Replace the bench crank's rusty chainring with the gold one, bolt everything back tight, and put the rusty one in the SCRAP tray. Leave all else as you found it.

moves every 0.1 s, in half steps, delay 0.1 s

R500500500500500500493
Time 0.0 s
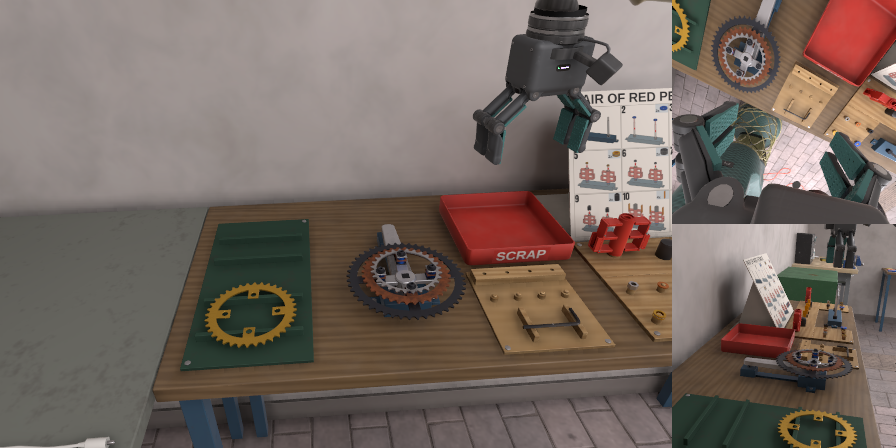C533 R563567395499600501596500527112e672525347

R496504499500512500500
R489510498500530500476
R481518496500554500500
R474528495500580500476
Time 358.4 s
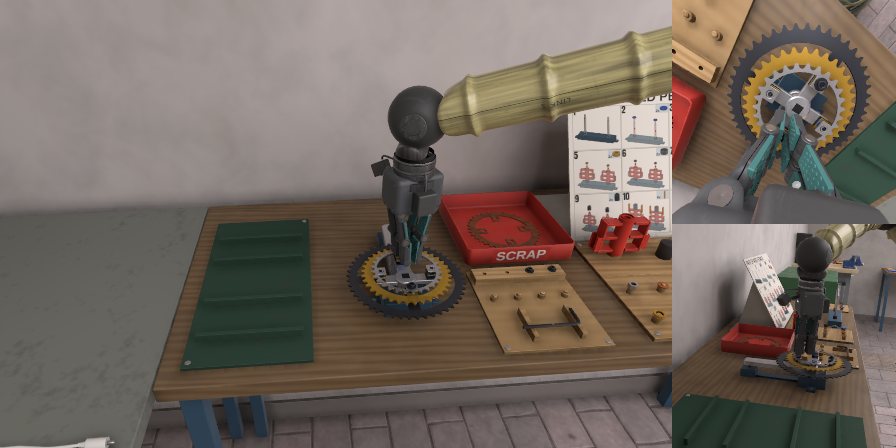C533 R526617408498600501404499472008e635528366

R484502503498612500500
R485502505498614500500
R487502507500616500500
R488502511500614498500
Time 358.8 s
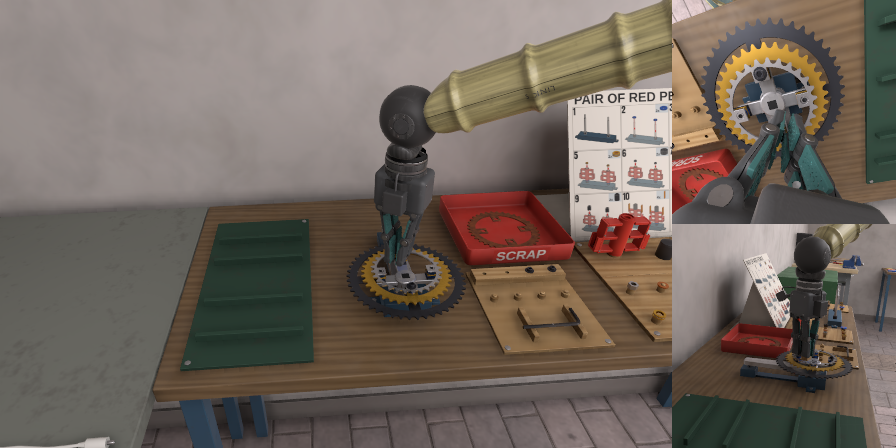C533 R522617409498600500416498555008e624517359

R490502512500612498500e428454450
R494502509500580500500
R497502505502534500500
hold
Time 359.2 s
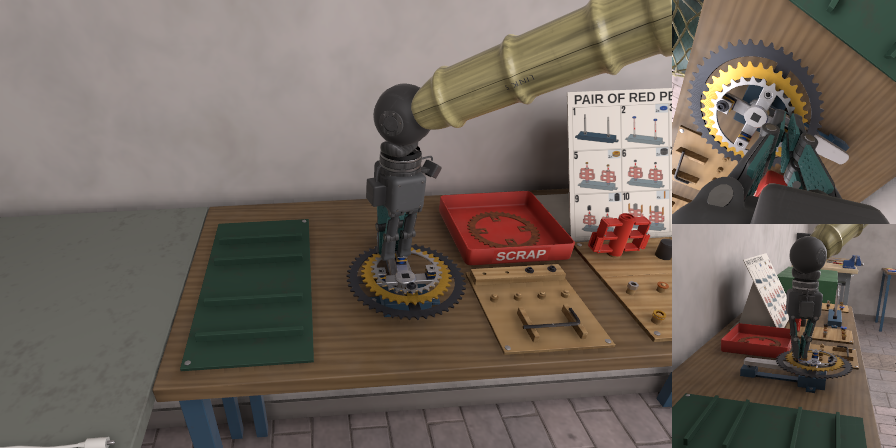C533 R521617411498600500469499595008e612509350

hold
R500500498502492500510e509506506
R500498498502480500507e522514518
R503498493500444500500
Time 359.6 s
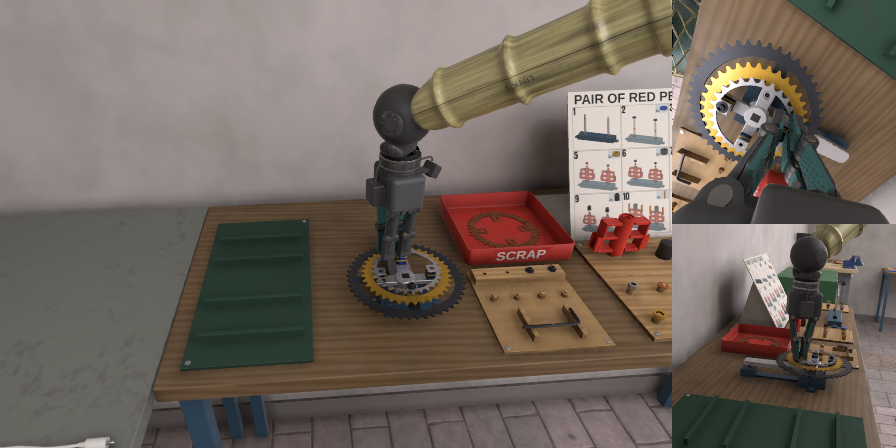C533 R521617410499600501467498594017e612509349

R508498490500406500500
R512500489500388500500
R512500491500384500500
R511500496502386500500
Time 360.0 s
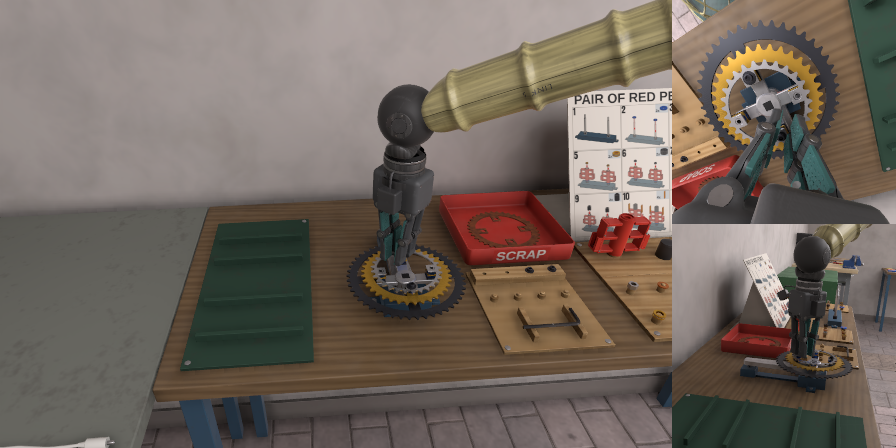C533 R523617409499600501414498551015e623516358

R512500498502386500500
R514500499500388500500
R513502503500392500500
R512502508500392500500
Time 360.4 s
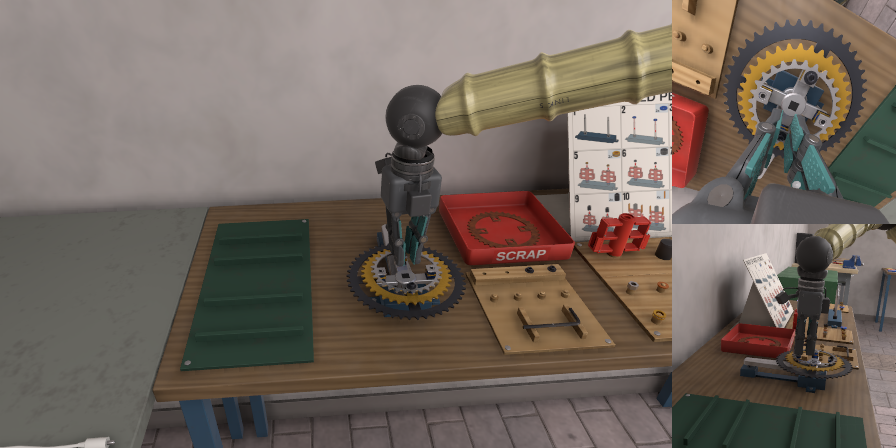C533 R526617408498600501405499469015e634528366

R510500508500392498500
R508500510500394500500
R504500511500394500500
R502500512502396500500
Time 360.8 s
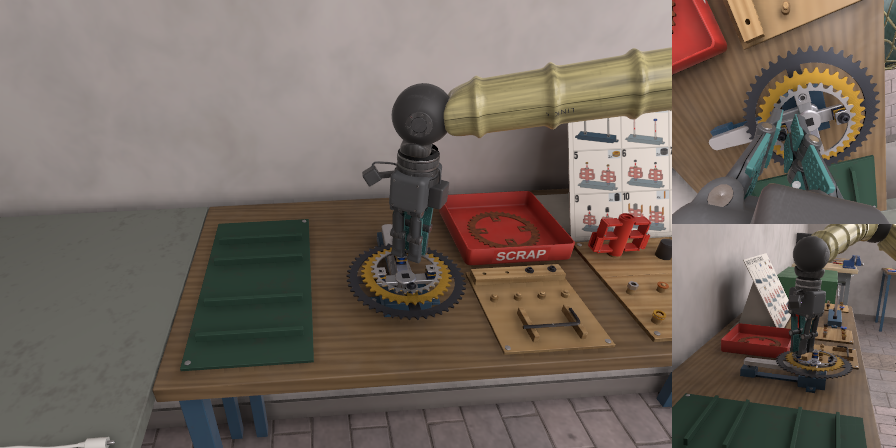C533 R528617411498600501457500410015e641539373

R501500512502396500500
R498500511500396500500
R494502511500396500500
R492502512502396500500
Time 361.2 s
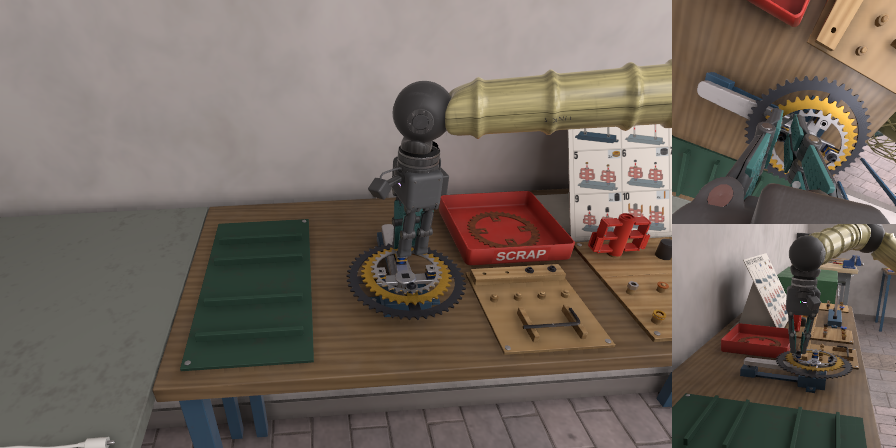C533 R528617413498600501534501406015e644548378

R492500510502398500500
R489500506502396498500
R487500505500396498500
R486500503500396500500
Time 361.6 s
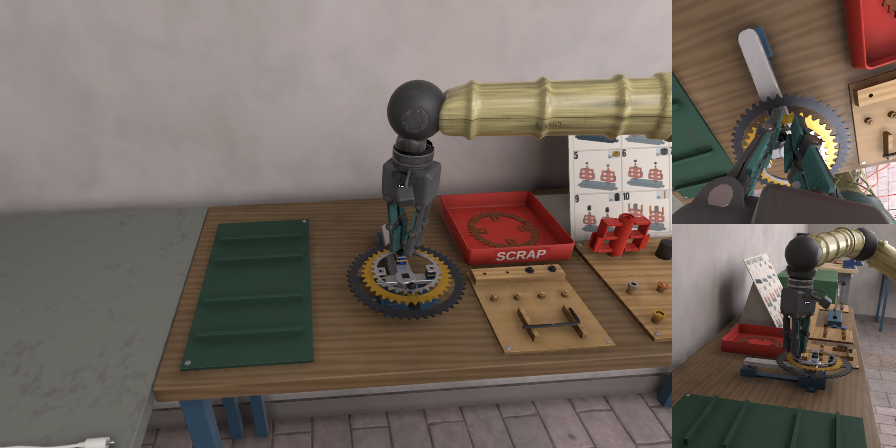C533 R526617415499600501591502458015e643555382

R488500501500396500500
R487500499502396500500
R487500495502396500500
R488500492500394500500
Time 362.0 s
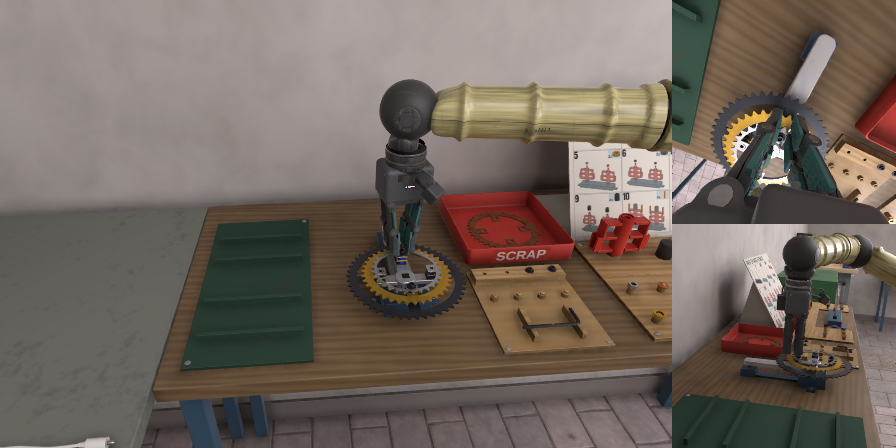C533 R524617416499600501594501534015e641562385

R491500494500416500500
R495502497502460500500
R498502498500492500485
R500500498500506500500
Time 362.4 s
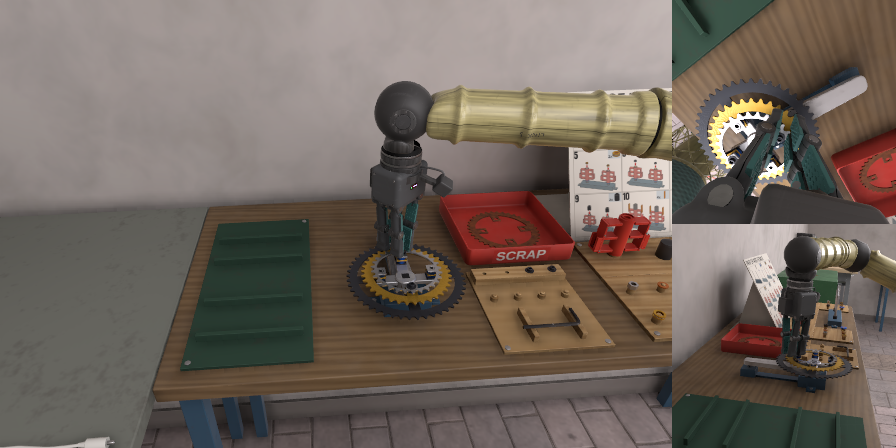C533 R522617415499600501568500574015e640565387

R502502502500530500500
R507500505500568500500
R511502506500596500500
R513502503500604500500
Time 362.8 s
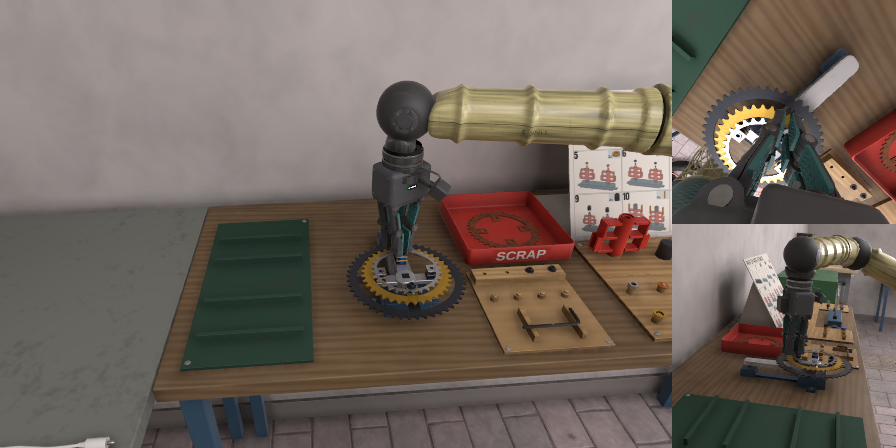C533 R523617415498600501589501546008e640564386

R513502501498604500500
R512502499498604500500
R512502498500604500500
R511502494500604498500
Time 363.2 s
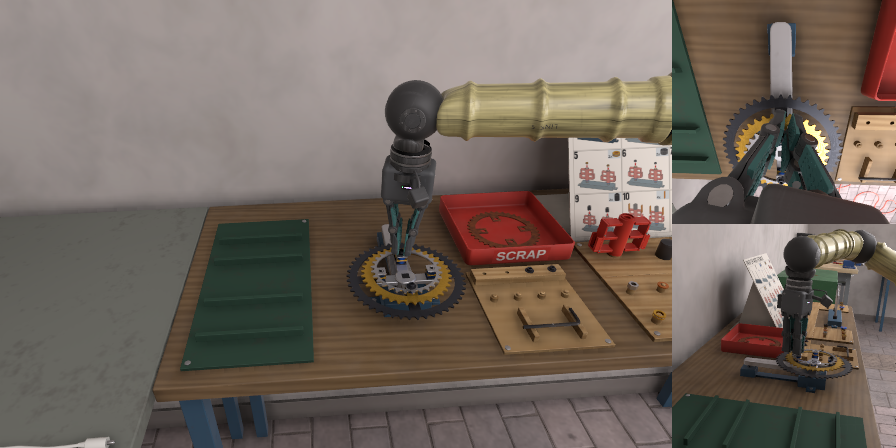C533 R526617416498600501595502469008e642557383

R509502492498604498500e503472485
R506502491498604500500e503472485
R506502489500604500500e501468484
R502502489500604500500e496464480
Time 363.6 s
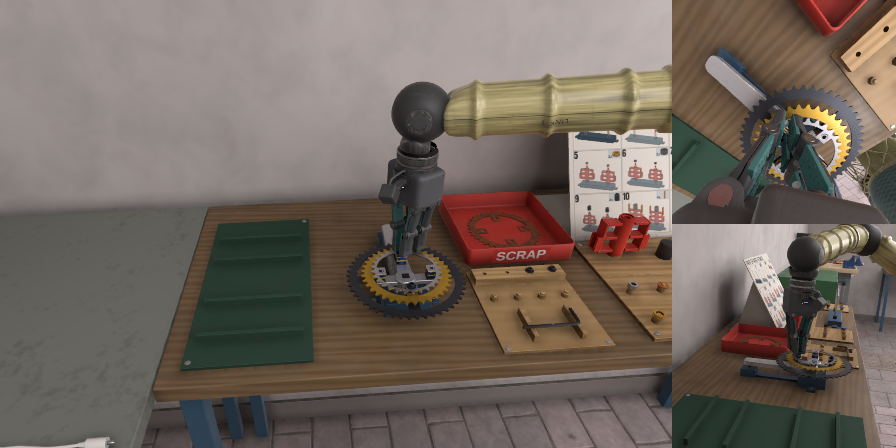C533 R528617414498600501545502411008e644551380

R499502488498604500500
R498502488498604500500
R494502489498604500500
R492502490498606500500
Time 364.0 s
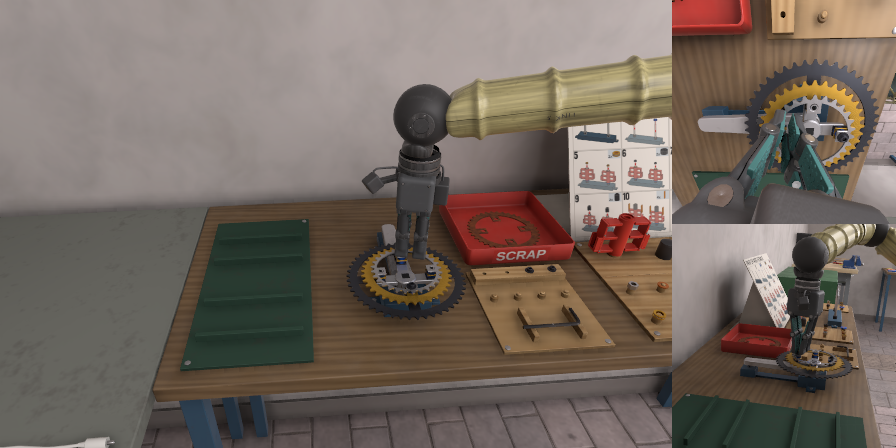C533 R528617411498600501469501405008e643542375

R490502492500608500500
R488502492500608500500
R487502495498608500500
R485502497498610500500
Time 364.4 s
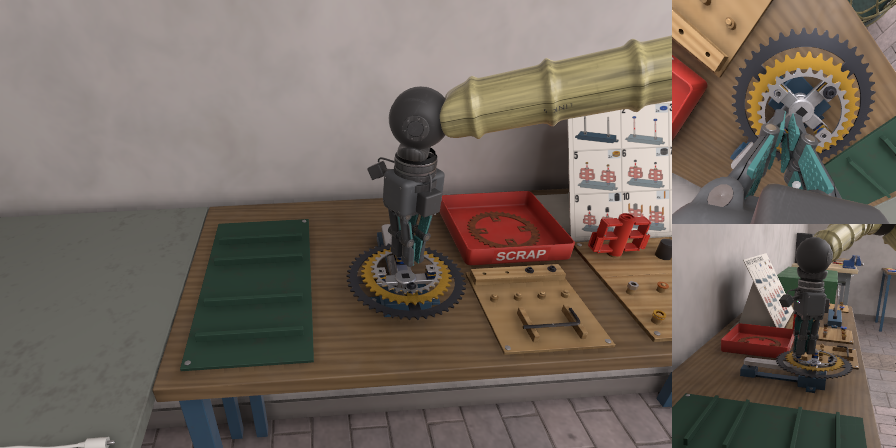C533 R526618408499600501410499457008e638532369

R484502501500612500500
R484502503500614500500
R485502507500614500500
R488502509500614500500
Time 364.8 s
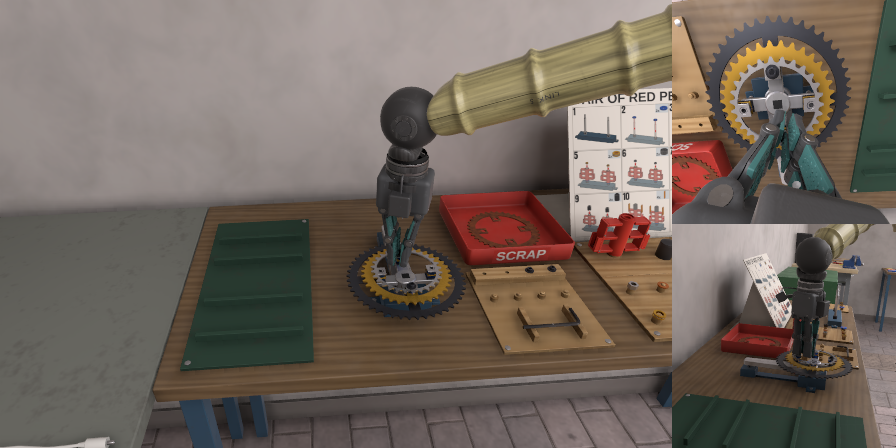C533 R523618408498600501408498540008e628522362

R490502510500614500500
R492500512500608500500
R496500509500570500500
R499500504500528498500
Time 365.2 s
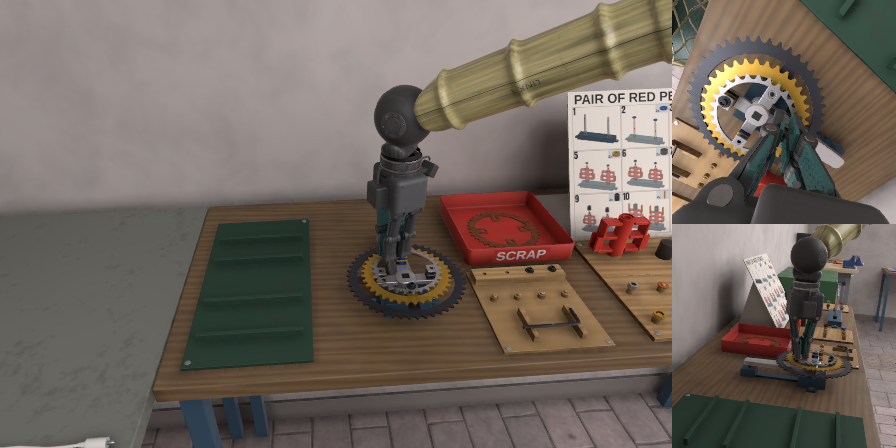C533 R521618410498600501465499594008e617512353

hold
R500500500
R500500500502498500510
R500500500502492500507
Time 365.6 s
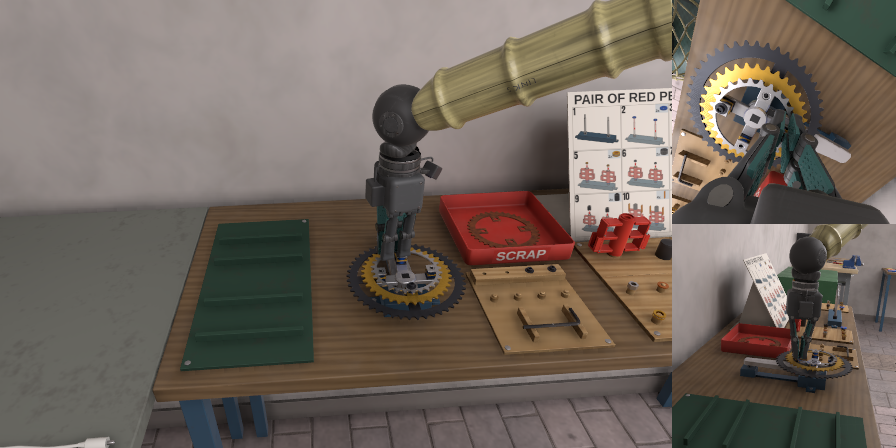C533 R521618411499600501471499596008e614511352

R502498498500484500500
R503498493500448500500
R506498491500408500500
R510498490500390500500e553540540
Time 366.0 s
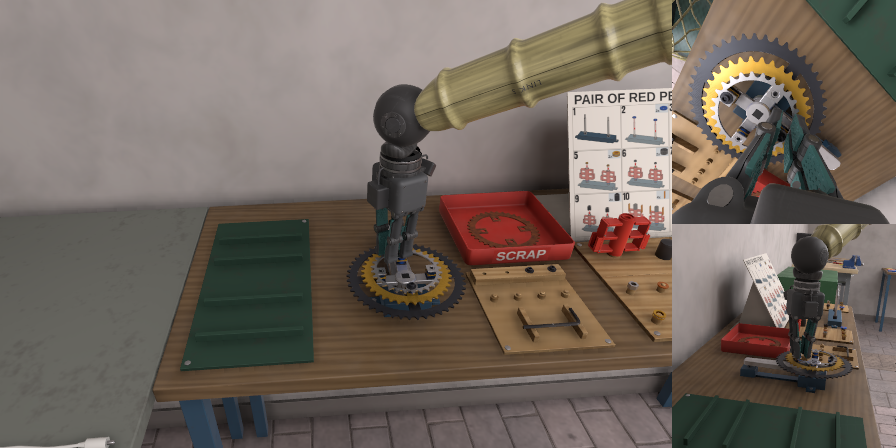C533 R521617410499600501445498583015e617513354

R512500491500386500500
R513500493502386500500
R514502497502386500500
R515502501500390500500
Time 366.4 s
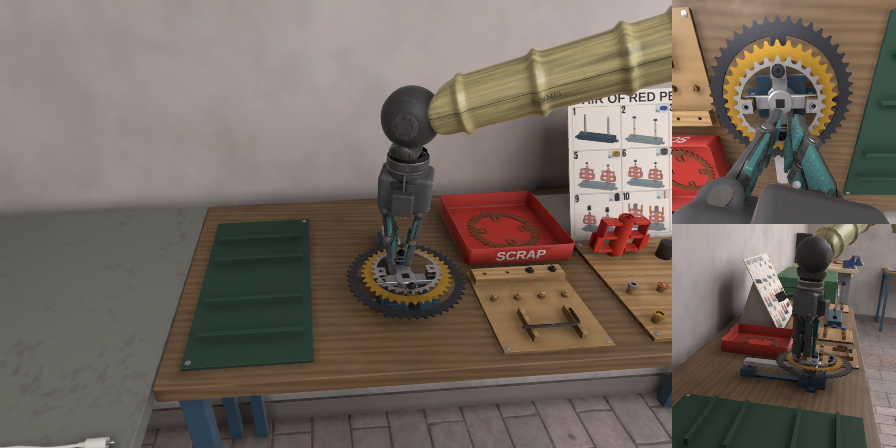C533 R524617408499600501401499512015e629522363

R513500503500390500500
R511500506500390500500
R510500508500392500500
R508500510500394500500
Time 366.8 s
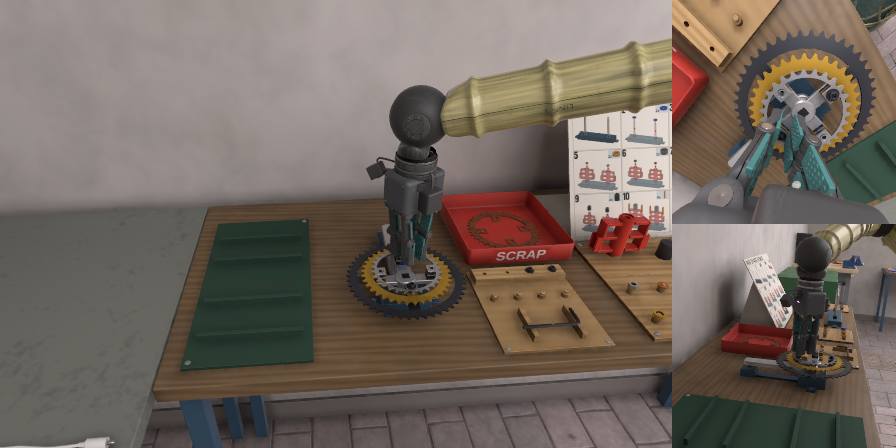C533 R527617409499600501424500435015e638534370

R504500511500394500500
R502500512500396500500
R501502512502396500500
R499500513502396500500
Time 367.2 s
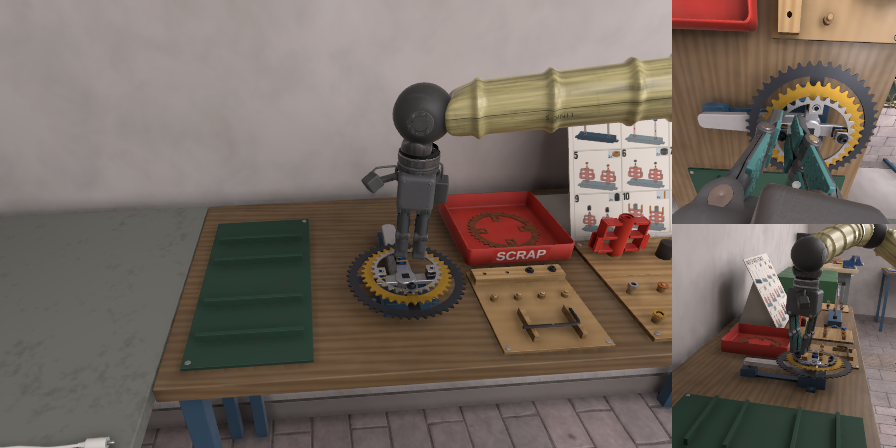C533 R528617412498600501493500400015e643544376

R494500511500398500500
R492500512500398500500
R492500510502396500500
R491500508502396500500
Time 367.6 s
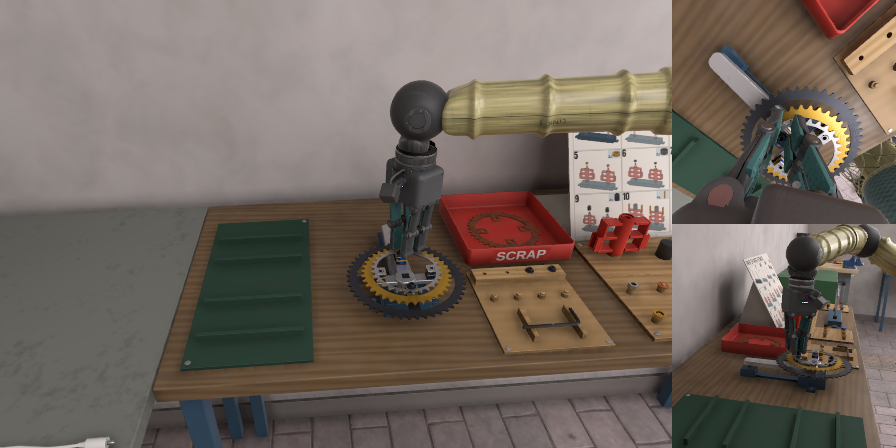C533 R527617415498600501565501424015e644552381

R489502504502396500500
R486500503500396500500
R486500501500396498500
R485500499502396500500
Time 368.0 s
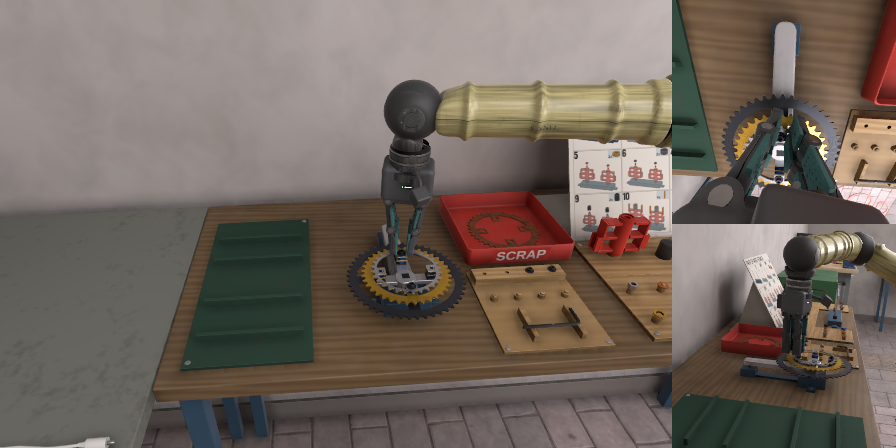C533 R525617416499600500600502493015e642559384

R487500495502394500500
R488500492500394500500
R490500492500414500500
R495502495500454500500
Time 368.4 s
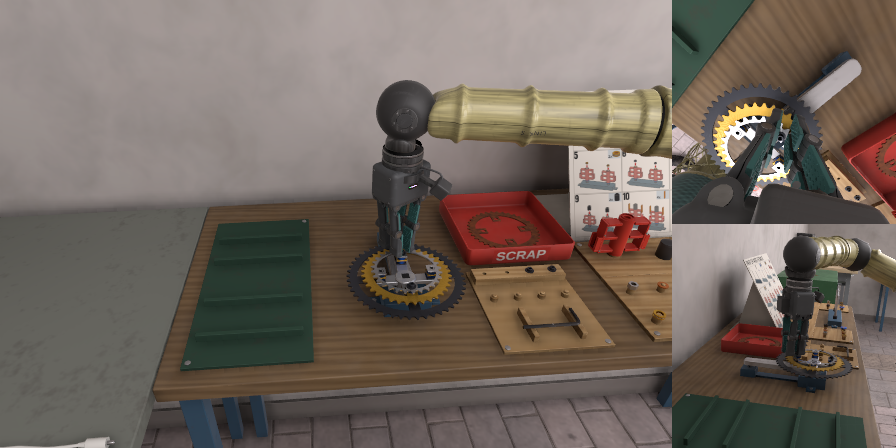C533 R522617415499600501576501565015e640565387

R500502498500488500485
R500500500500504500500
R502500502500528500500
R505500505500566500500
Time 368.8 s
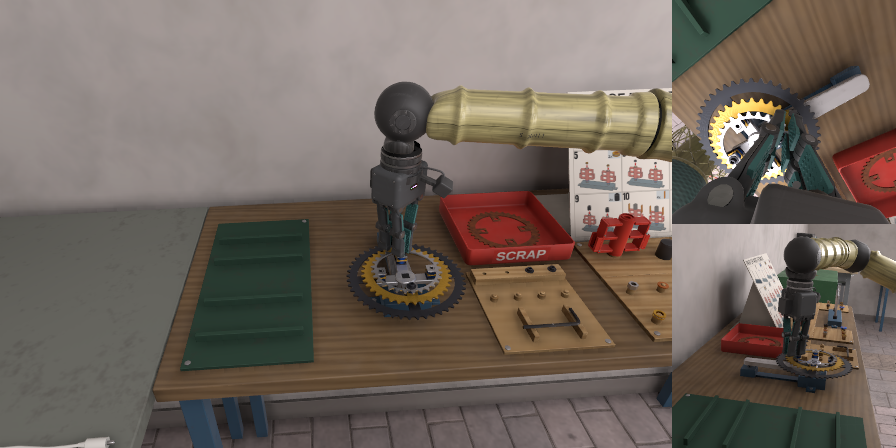C533 R522618414499600500570501571008e640566387

R509500506500594500500
R511500506500604500500e508480490
R513500503500604500500
R513500501500604500500
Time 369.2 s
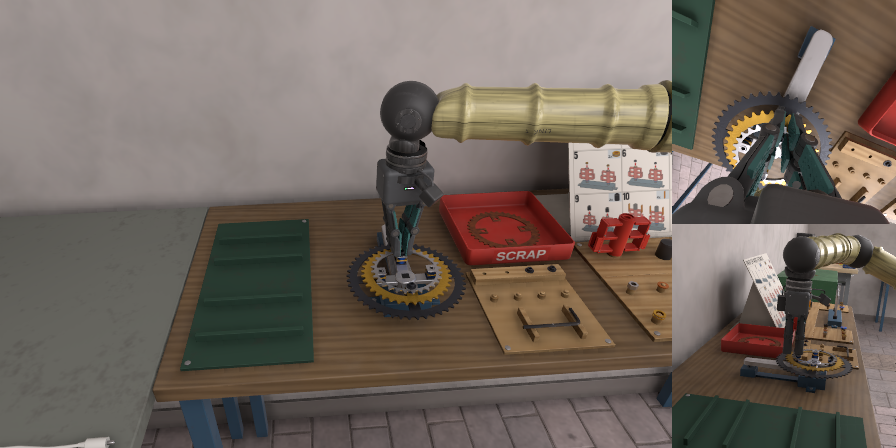C533 R524618416498600501600502509008e641562386

R512500498500604498500
R511502496498604498500
R511502494498604500500
R509502492500602500500
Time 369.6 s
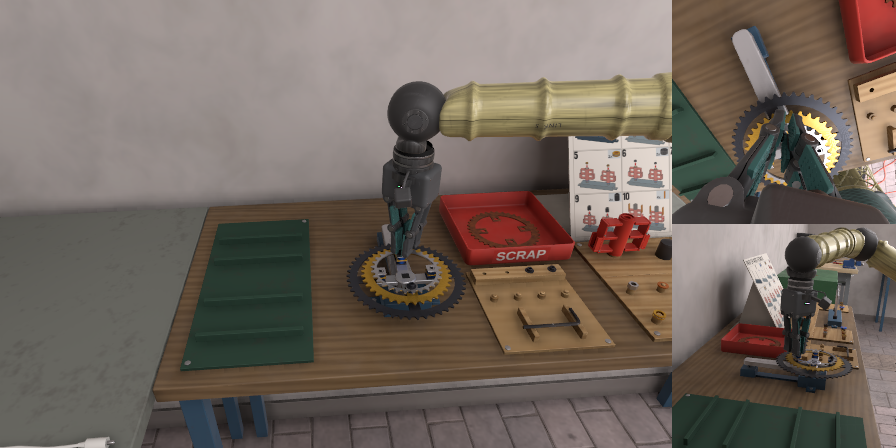C533 R527618415498600501577502436008e643555382

R506500491500604498500
R504500489500604498500
R501502487500604500500
R499502488498604500500
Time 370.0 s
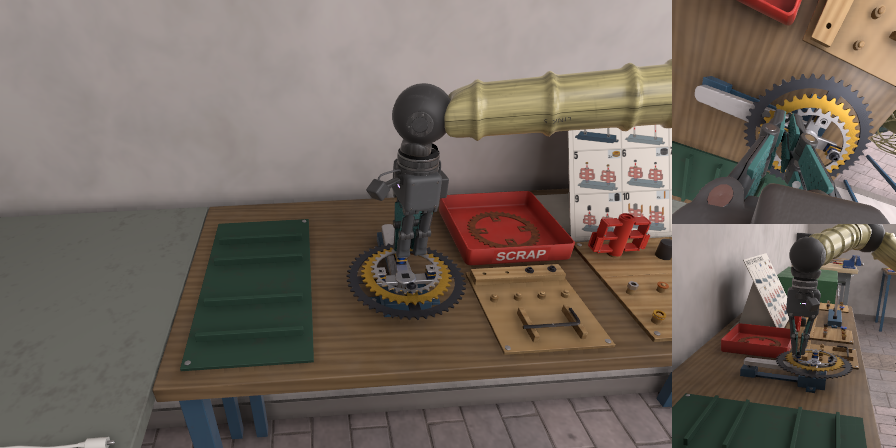C533 R528618412499600501510501400008e644547378

R498502488498604500500
R494502489498604498500
R492502490498608498500
R490502492500608500500
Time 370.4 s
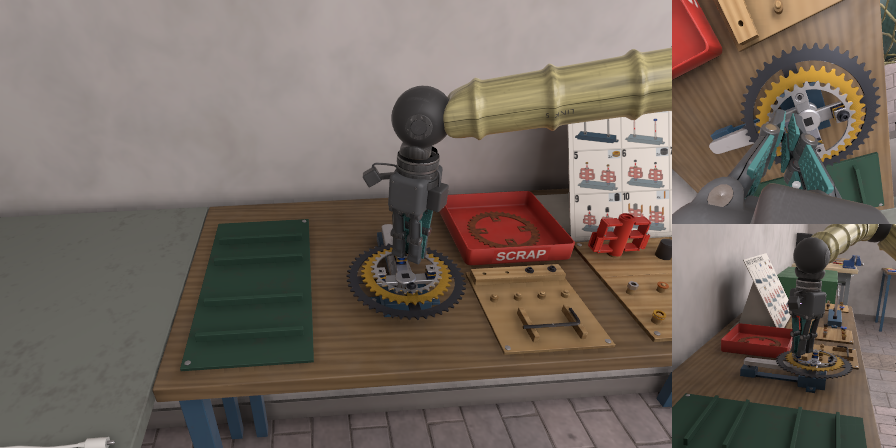C533 R527618410499600501436500423008e641538373

R489502494500608500500
R487500495500610500500
R485500499498612500500
R486500501498614500500
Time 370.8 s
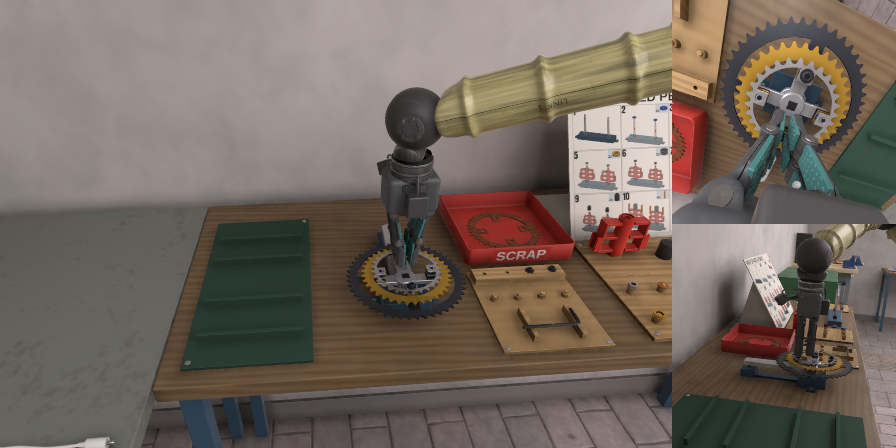C533 R525618408498600501400498495008e634528367

R487502505500614498500
R487502507500614498500
R488500509500614500500
R490500510500610500500
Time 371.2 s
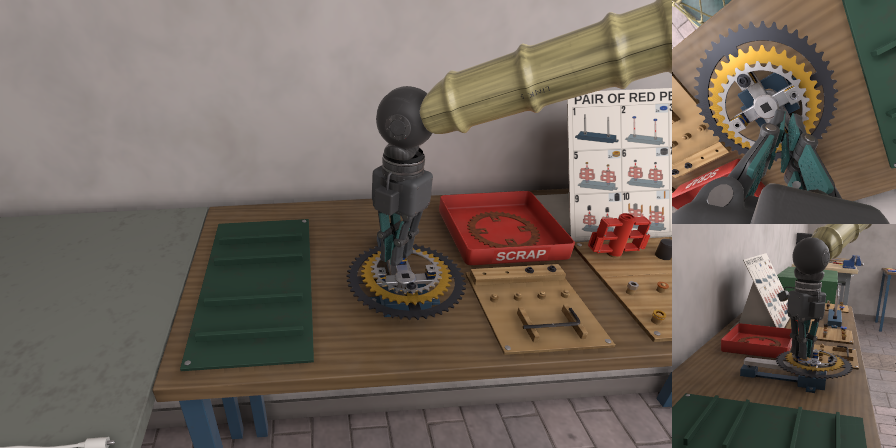C533 R522618409499600500432499573008e623517359

R493500508500576500500
hold
R498500500502504500500
hold
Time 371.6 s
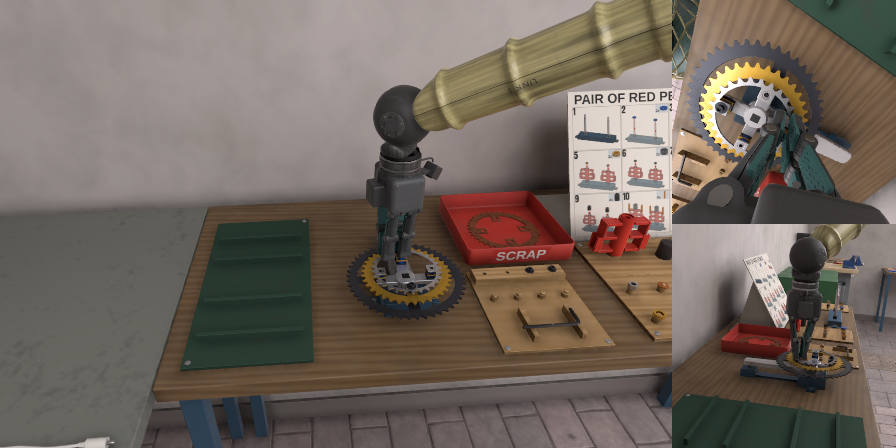C533 R521618411498600500470499595008e615511353

R498500500500498500510
R500500498500494500507
R500498498500486500500
R503496493500452500500
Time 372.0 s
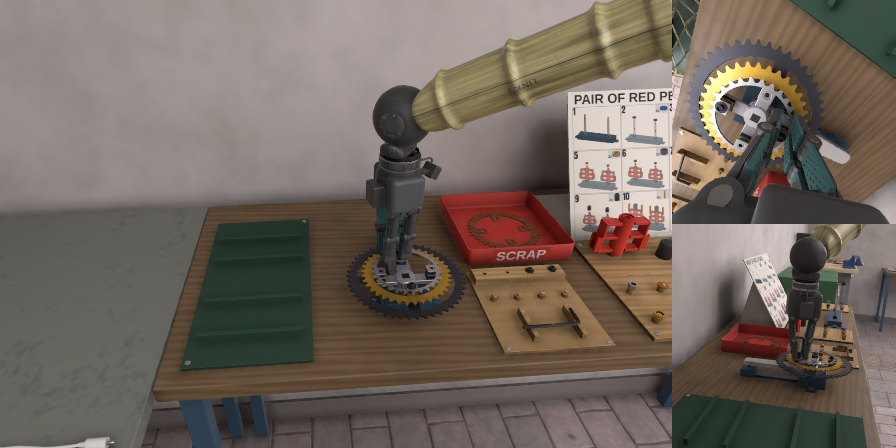C533 R521618411499600501467499595015e615511353

R506496491500412500500
R510500492502390500500
R512502491500386500500
R513500493500386500500
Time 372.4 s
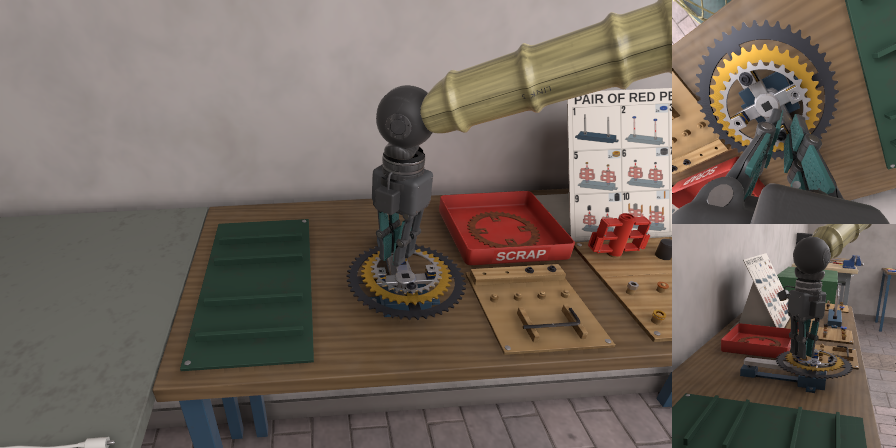C533 R522617409499600501416498555015e624518359

R514500497500386500500
R515502501500388500500
R513502503500390500500
R511500506500392500500
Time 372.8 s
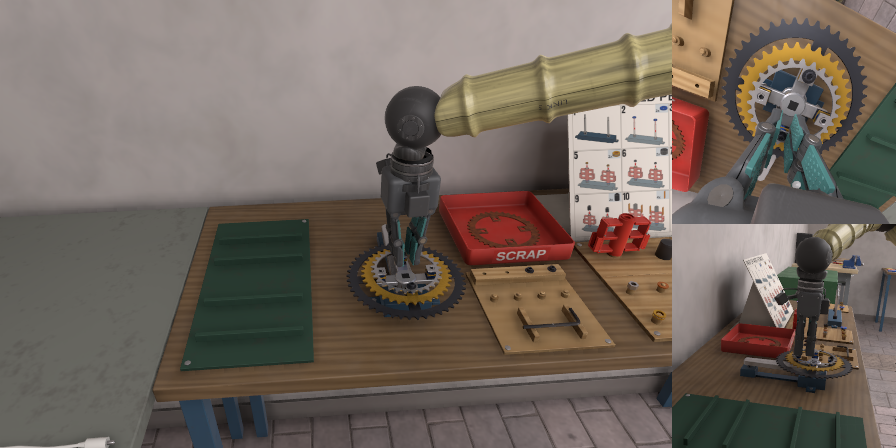C533 R526617409499600501404499473015e635529368

R510500508500392500500
R508500509500394500500
R506500511500394500500
R502500512500396500500
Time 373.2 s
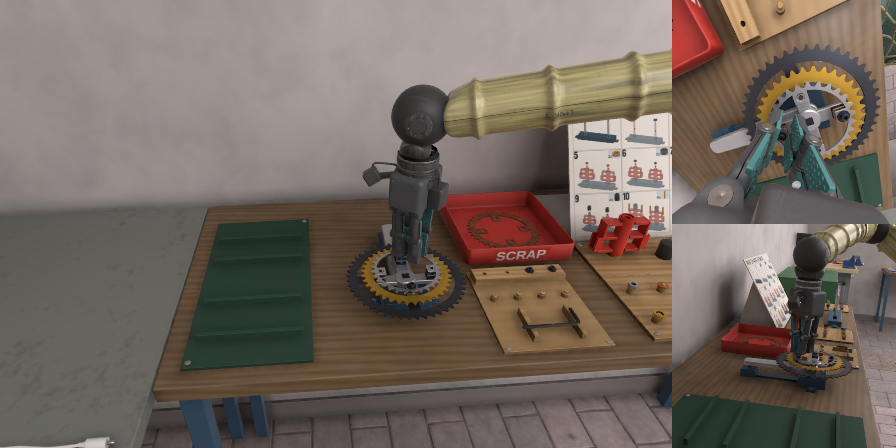C533 R528617410499600501454500411015e641540374

R501502512500398500500
R499502513502396500500
R496500511502396500500
R492500512500396500500
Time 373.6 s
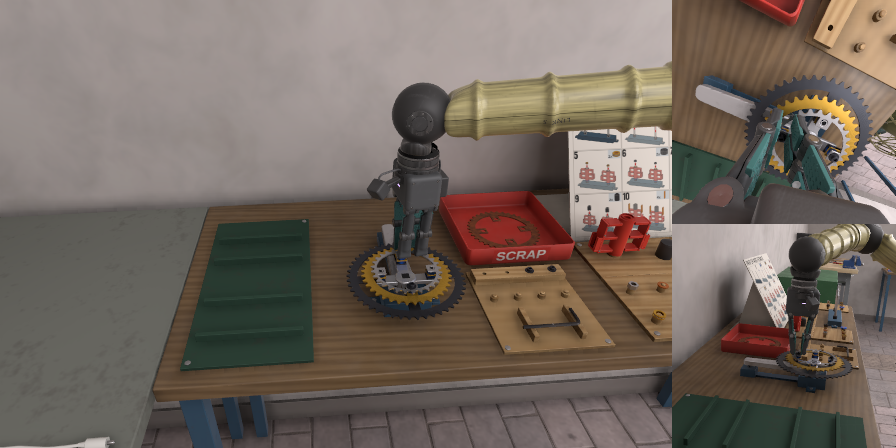C533 R528618413499600501530501405015e644549379

R492500510500396500500
R490500508502398500500
R489500504502396500500
R486500503500396500500
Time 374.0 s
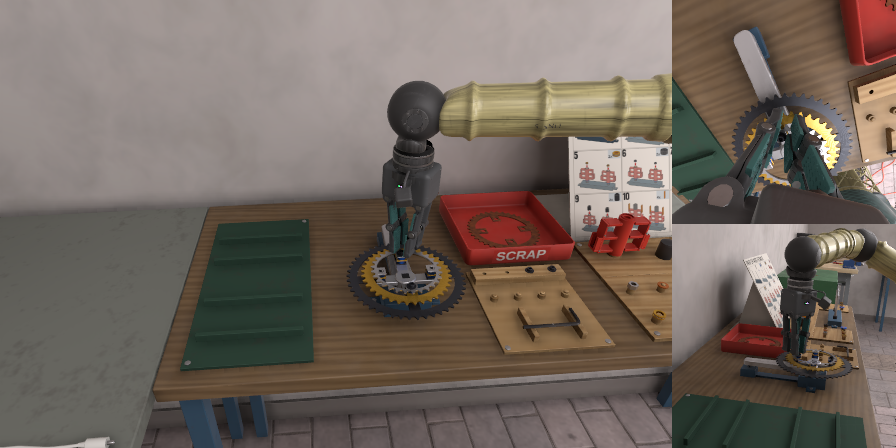C533 R526617415499600501589502454015e643556383

R486500501500396500500
R487500499502396500500
R487500497502396500500
R486500493500396500500
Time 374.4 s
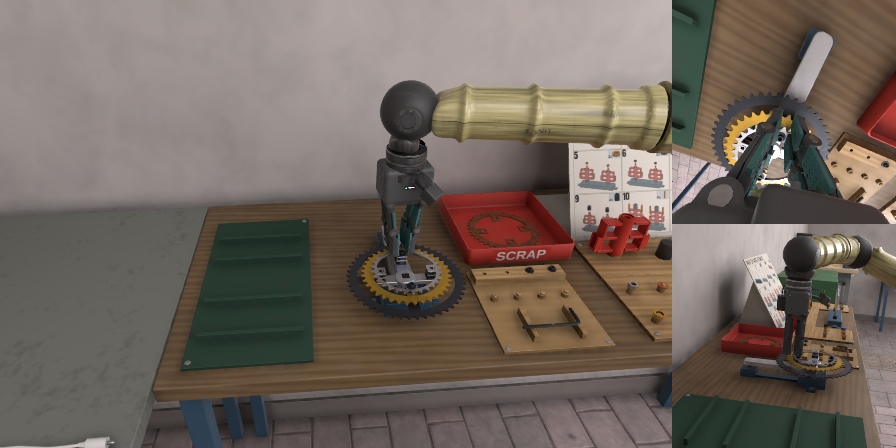C533 R524617416498600501595501530015e641562386

R491502494500410500500
R495502495502448500500
R497500497500484500485
R500500498500504500500
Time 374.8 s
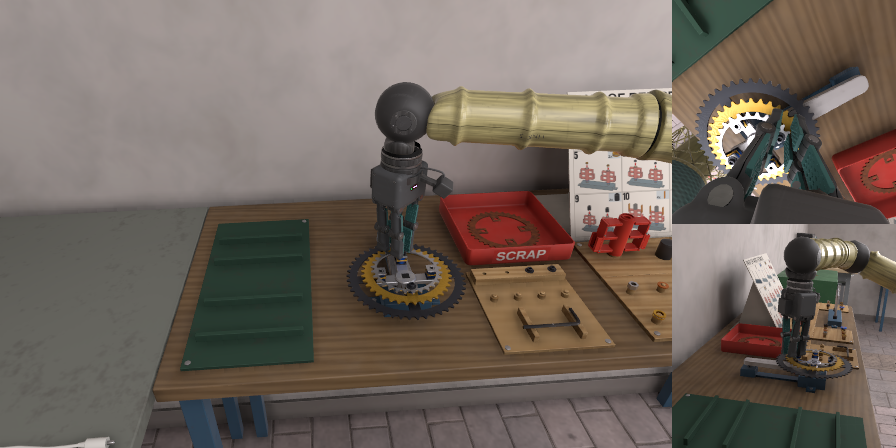C533 R522618415498600501567500574015e640566388

R502502502500522500500
R505502505500558500500
R509502506500592500500
R511502506500604500500e508480490
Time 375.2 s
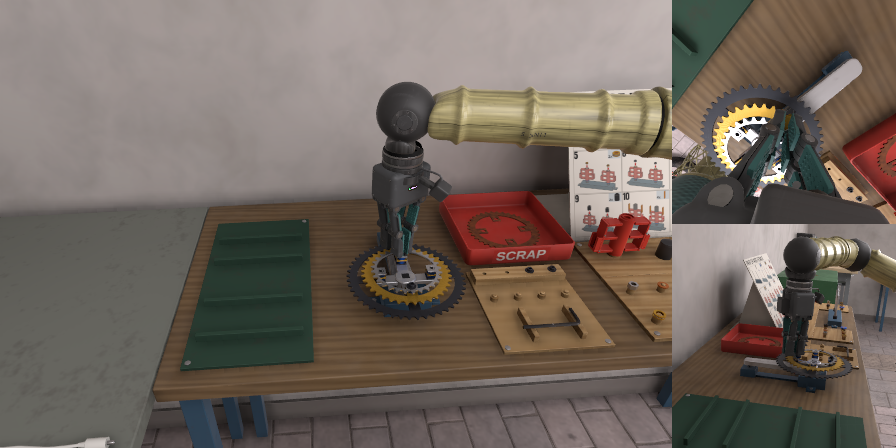C533 R523618415498600501586501550008e640565387

R513502503498606500500
R512502499498606500500
R512502498500608498500
R511502496500606498500
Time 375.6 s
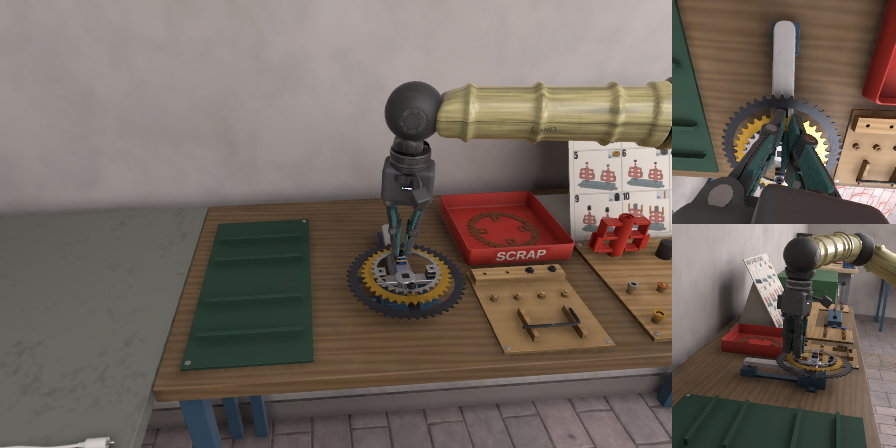C533 R526618416498600501596502472008e643560384

R509502494500602498500
R509502492498602500500
R506502491498602500500
R504502489500602500500
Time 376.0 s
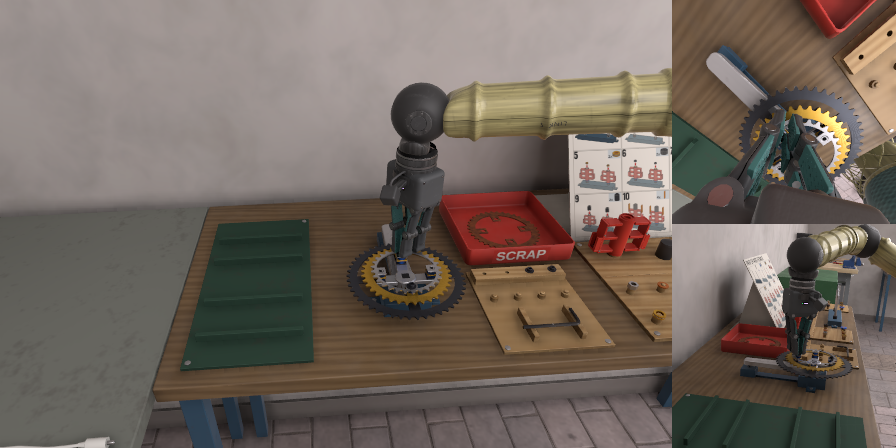C533 R528618414498600501549502413008e644552381

R501502487500602498500
R498502488498604498500
R496502489498606500500e488464482
R494502489500606500500e486464481
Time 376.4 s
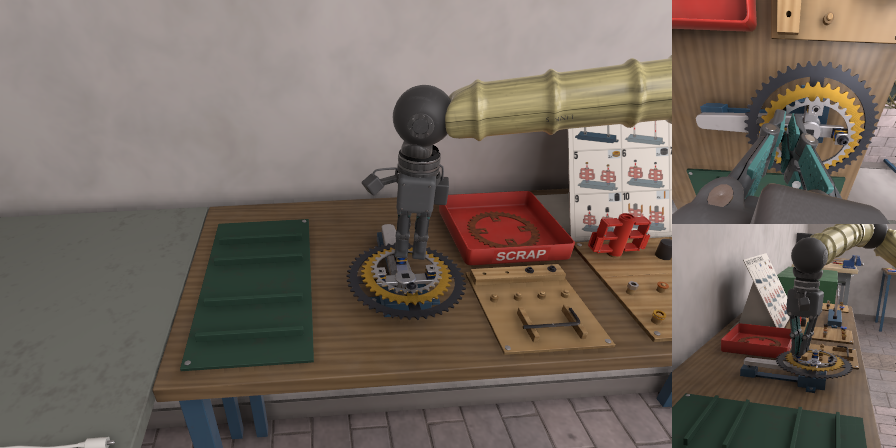C533 R528618411499600501474500404008e643544376

R492502490500606500500
R490502492498606500500
R489502494498608500500
R487502497498600500500
